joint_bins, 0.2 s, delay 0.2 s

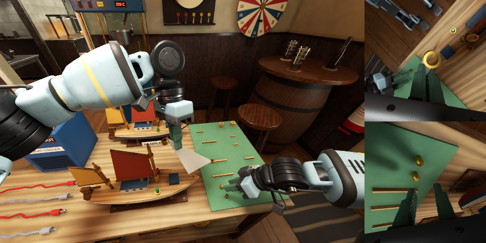R joints 107 73 -112 132 -120 38 -145, 394 -223 81, 30 45 -84, -59 78 20, 28. L joints 121 7 -80 81 115 -103 18, 427 -28 310, -34 -6 -94, 82 47 -32, 2. Torso joints 426. Base. Head -8 39. Camera 189 -11 585, 77 -10 -63, -13 -99 0

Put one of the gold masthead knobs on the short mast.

127 127 126 128 121 129 125 64 143 132 110 145 119 134 98 7 128 128 128 128 128 128
